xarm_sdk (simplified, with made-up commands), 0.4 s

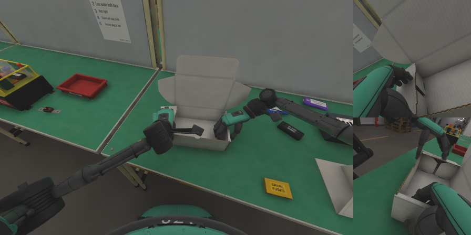R 401 -202 35, -38 14 -92, 13 99 10, 21, tips 13 31 124, 21 67 125, 4 67 125, -13 67 121, -27 70 109. L 435 24 83, 25 -7 -96, -97 -7 -25, 89, tips 15 6 125, 21 -98 125, 4 -98 125, -13 -100 122, -28 -98 106. Base. Head 0 46. Camera 114 1 529, 63 0 -77, 0 -100 0
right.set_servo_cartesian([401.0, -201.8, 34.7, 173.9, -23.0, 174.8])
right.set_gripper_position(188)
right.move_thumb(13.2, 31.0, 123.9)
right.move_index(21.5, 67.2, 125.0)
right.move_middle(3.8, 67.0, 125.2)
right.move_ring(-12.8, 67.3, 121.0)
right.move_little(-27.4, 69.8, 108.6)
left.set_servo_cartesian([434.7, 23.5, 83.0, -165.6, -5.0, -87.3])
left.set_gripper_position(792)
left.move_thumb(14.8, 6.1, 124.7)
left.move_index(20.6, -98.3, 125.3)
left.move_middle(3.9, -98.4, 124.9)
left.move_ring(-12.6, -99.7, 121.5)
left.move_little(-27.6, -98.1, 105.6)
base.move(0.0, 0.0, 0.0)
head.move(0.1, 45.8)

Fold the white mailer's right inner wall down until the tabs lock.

right.set_servo_cartesian([403.0, -202.7, 14.7, 173.8, -23.2, 174.8])
right.set_gripper_position(225)
right.move_thumb(14.9, 27.2, 124.3)
right.move_index(21.8, 67.1, 125.0)
right.move_middle(3.8, 66.2, 124.5)
right.move_ring(-12.3, 66.9, 120.9)
right.move_little(-27.3, 70.0, 108.6)
left.set_servo_cartesian([429.2, 28.3, 98.9, -167.3, -4.3, -92.6])
left.set_gripper_position(725)
left.move_thumb(14.9, 6.0, 124.8)
left.move_index(21.6, -95.8, 126.1)
left.move_middle(4.9, -84.8, 127.0)
left.move_ring(-12.6, -100.2, 121.4)
left.move_little(-27.7, -99.5, 105.3)
base.move(-0.1, 0.0, 0.0)
